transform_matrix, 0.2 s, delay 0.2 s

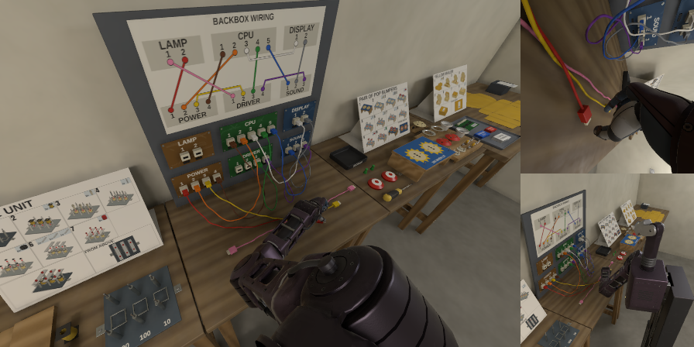R 258 -583 905, -46 -41 -79, 63 -77 3, 17, tips 12 19 105, 13 60 105, 5 36 62, -8 34 55, -18 33 50. Base. Head -47 43. Camera 106 -64 1578, 49 -54 -68, -74 -68 0
matrix: 0.622 0.632 -0.463 0.258 0.483 -0.775 -0.407 -0.583 -0.616 0.029 -0.787 0.905; gripper: 0.017; thumb: 0.012 0.019 0.105; index: 0.013 0.060 0.105; middle: 0.005 0.036 0.062; ring: -0.008 0.034 0.055; little: -0.018 0.033 0.050
base: 0.000 0.000 0.000
head: -0.828 0.752

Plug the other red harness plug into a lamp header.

matrix: 0.597 0.591 -0.542 0.267 0.401 -0.805 -0.436 -0.579 -0.695 0.043 -0.718 0.877; ring: -0.008 0.033 0.055
head: -0.830 0.752
